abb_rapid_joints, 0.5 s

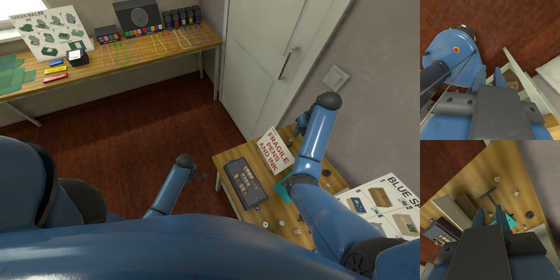R joints 13 29 88 0 -112 -23, 592 -332 926, 7 -1 -100, 17 -99 3, 26. L joints -10 -11 98 0 -86 79, 356 167 697, 0 0 -100, 93 -36 0, 20. Torso joints 676. Base. Camera 97 11 1586, 50 9 -86, 17 -98 0
T_ROB_R: MoveAbsJ [12.8,28.9,87.6,0.2,-112.3,-22.5], vmax, fine, tool0;
T_ROB_R: g_MoveTo 26.2;
T_ROB_L: MoveAbsJ [-10.1,-11.5,97.9,-0.2,-86.2,79.3], vmax, fine, tool0;
T_ROB_L: g_MoveTo 20.2;
Set_torso [676.2];
Set_base [0.0,0.0,0.0];

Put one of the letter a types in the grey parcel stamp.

T_ROB_R: MoveAbsJ [14.0,42.4,52.9,0.0,-95.7,-19.4], vmax, fine, tool0;
